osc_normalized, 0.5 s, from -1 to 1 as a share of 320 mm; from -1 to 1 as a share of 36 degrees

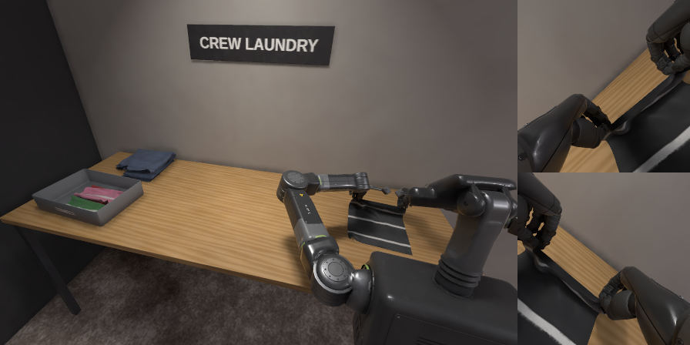R 674 -77 76, 23 4 -97, 97 11 24, 0, tips 14 52 119, 17 60 126, 4 55 124, -13 51 122, -27 53 109. L 680 99 76, 23 -5 -97, -96 16 -24, 0, tips 13 -51 120, 21 -55 126, 3 -57 126, -12 -49 122, -27 -51 110. Base. Camera -339 292 733, 83 25 -50, 30 -95 2

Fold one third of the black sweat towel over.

[-0.140, 0.005, -0.045, 0.010, -0.097, -0.001, 1.00, 0.000, 0.000, 0.000, 0.000, 0.000, 0.000, 0.000, 0.000, 0.000, 0.000, 0.000, 0.000, 0.000, 0.000, 0.000, -0.143, 0.004, -0.044, -0.020, -0.092, 0.002, 1.00, 0.000, 0.000, 0.000, 0.000, 0.000, 0.000, 0.000, 0.000, 0.000, 0.000, 0.000, 0.000, 0.000, 0.000, 0.000, 0.000, 0.000, 0.000]
